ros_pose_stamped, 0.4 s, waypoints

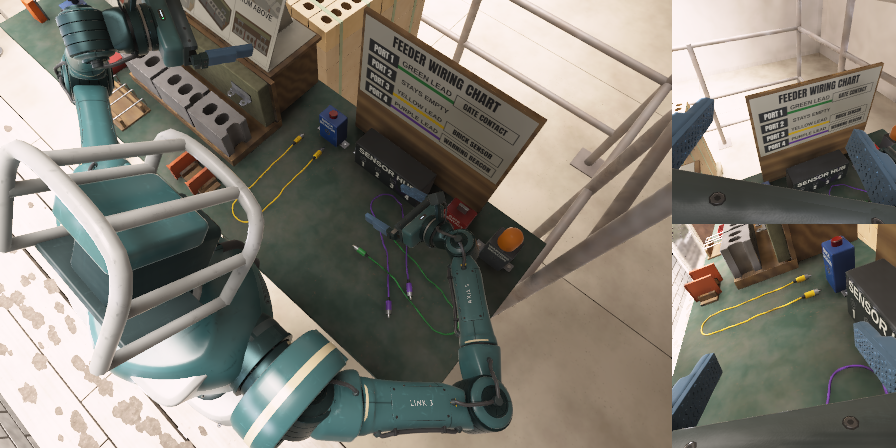R 488 -74 186, 6 93 -37, 99 -9 -8, 110. L 388 228 593, 91 -35 -23, -40 -87 -27, 110. Base. Camera 76 -274 1071, 30 27 -92, 67 -74 0
right_pose: {position: {x: 0.4875, y: -0.0736, z: 0.1859}, orientation: {x: -0.627, y: -0.542, z: -0.392, w: 0.399}}
right_gripper: {position: 0.1100}
left_pose: {position: {x: 0.3878, y: 0.2276, z: 0.5925}, orientation: {x: 0.744, y: -0.250, z: 0.619, w: 0.025}}
left_gripper: {position: 0.1100}
base: {forward: 0.0000, left: 0.0000, turn_left: 0.000}

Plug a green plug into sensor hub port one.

right_pose: {position: {x: 0.4919, y: -0.1118, z: 0.0793}, orientation: {x: -0.666, y: -0.577, z: -0.352, w: 0.316}}
left_pose: {position: {x: 0.3877, y: 0.2277, z: 0.5925}, orientation: {x: 0.744, y: -0.250, z: 0.619, w: 0.025}}
base: {forward: -0.0002, left: 0.0001, turn_left: 0.000}
